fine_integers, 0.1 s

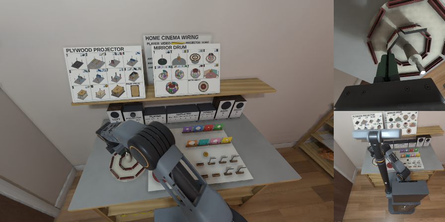R 459 373 115, 11 -10 -99, -70 -72 0, 3. Base. Head -6 39. Camera 25 158 740, 77 -8 -63, -10 -100 0
45941,37318,11483,28552,-11639,2112,302,0,0,0,-996,6817

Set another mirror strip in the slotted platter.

45952,37337,11070,28556,-11713,2029,2,0,0,-1,-1003,6819
